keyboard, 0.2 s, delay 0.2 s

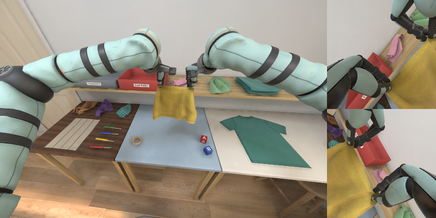R 109 207 421, 2 98 20, -32 -19 93, 0, tips 13 29 105, 18 42 105, 2 39 105. L -12 206 434, 2 98 21, -23 21 -95, 0, tips 13 -31 104, 18 -42 106, 4 -40 105. Base. Head 6 34. Camera 681, 0 62 78, 100 1 0

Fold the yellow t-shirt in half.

R> r1 s1 L> s1
